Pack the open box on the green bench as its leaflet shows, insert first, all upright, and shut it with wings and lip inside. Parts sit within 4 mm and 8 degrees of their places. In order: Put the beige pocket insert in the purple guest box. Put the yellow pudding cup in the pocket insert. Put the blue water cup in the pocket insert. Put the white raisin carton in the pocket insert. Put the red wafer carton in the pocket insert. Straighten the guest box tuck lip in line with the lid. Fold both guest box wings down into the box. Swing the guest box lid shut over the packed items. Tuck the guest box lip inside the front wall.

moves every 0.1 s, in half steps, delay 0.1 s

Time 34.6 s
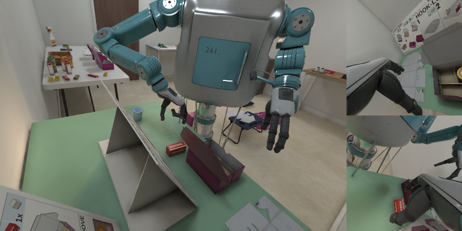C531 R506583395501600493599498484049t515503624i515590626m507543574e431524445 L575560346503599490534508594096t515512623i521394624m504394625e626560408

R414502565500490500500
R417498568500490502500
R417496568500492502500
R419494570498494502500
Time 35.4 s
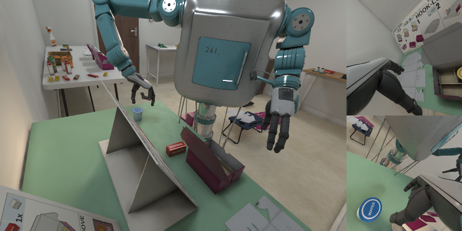C531 R471582425499600491600500495049t515503624i515590626m507543574e423487472 L575560346503599490534508594096t515512623i521394624m504394625e626560408

R455526543498494502500
R478538522498494502500
R493540507500494500500
R500526500
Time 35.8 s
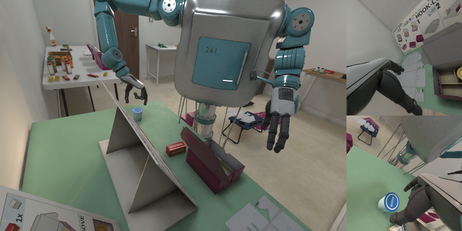C531 R463588433499599490600501499049t515503624i515590626m507543574e423482474 L575560346503599490533508594096t515512623i521394624m504394625e626560408

R500510500
hold
hold
R504516501
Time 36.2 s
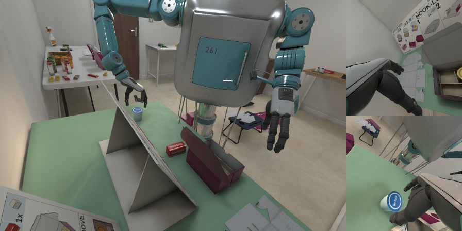C531 R463590433499600490600501500049t515503624i515590626m507543574e423485473 L575560346503599490533508594096t515512623i521394624m504394625e626560408

R509532504498500500500
R507538505
R505532503
R502524502
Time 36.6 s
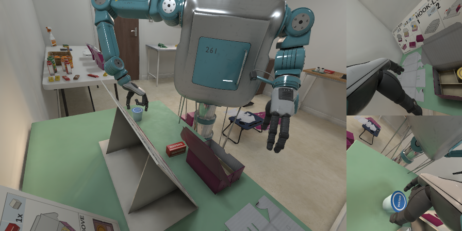C531 R464597433499599489600501500049t515503624i515590626m507543574e423490472 L575560346503599490534508594096t515512623i521394624m504394625e626560408

R500518500
hold
hold
R500500500
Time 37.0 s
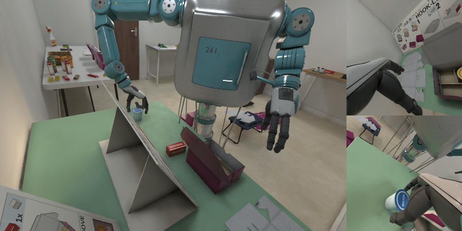C531 R464600433499599489600501500049t515503624i515590626m507543574e423493471 L575560346503599490534508594096t515512623i521394624m504394625e626560408

Rt500506500i500495500
Rt500511500i500490500
Rt500512500i500489500
Rt499500500i500498500
Rt500504500i500496500m500500499
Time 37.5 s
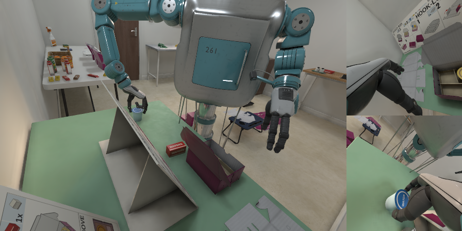C531 R464600433499599489600501500034t515513624i515580626m507543574e423493471 L575560346503599490534508594096t515512623i521394624m504394625e626560408

Rt500508499i500493499m500500497
hold
Rt500508499i500492499m500500497
Rm500500497
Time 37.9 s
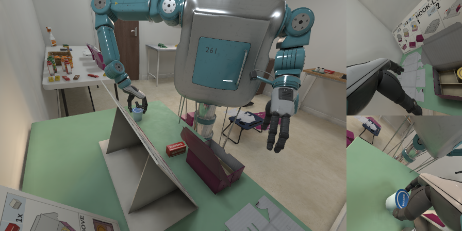C531 R464600433499599489600501500031t515515624i515579625m507544572e423493471 L575560346503599490533508594096t515512623i521394624m504394625e626560408

Ri501491499m500500497
Rm500500497
R500492500
R500480500m500500497
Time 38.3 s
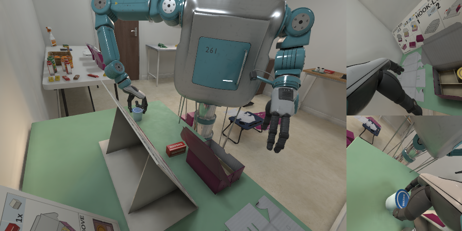C531 R464600433499599489600501500031t515515624i515579625m507544568e423493471 L575560346503599490533508594096t515512623i521394624m504394625e626560408

R502468498
R505458495500502500500t501508499i501492499m500500497
R521456484502504498500
R544462463503504495500
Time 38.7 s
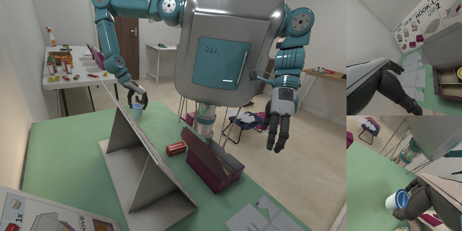C531 R465592432499599489600501499031t515515624i516578625m507544565e423488472 L575560346503599490534508594096t515512623i521394624m504394625e626560408

R565470445503502493500m500501498
R575476435502502491500
R581478432504502489500
R583480434504502489500
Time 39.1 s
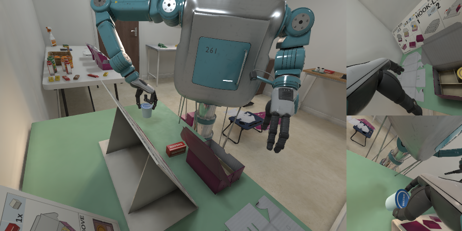C531 R479586421504600492600496497031t515515624i516578625m507545563e422494469 L575560346503599490533508594096t515512623i521394624m504394625e626560408

R585480433502504491500e508568446
R586478435503504493500
R586474435503504495500
R586474437503506495500
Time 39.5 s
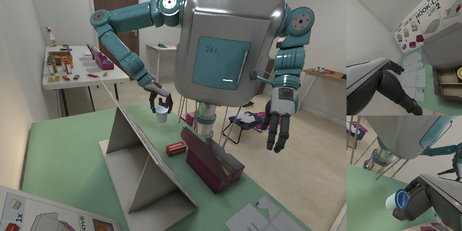C531 R498582406509599494599491495031t515515624i516578625m507545562e424509458 L575560346503599490533508594096t515512623i521394624m504394625e626560408

R586472439501506496500
R584472440502506498500
R581472434500508500500
R580476428500508502500
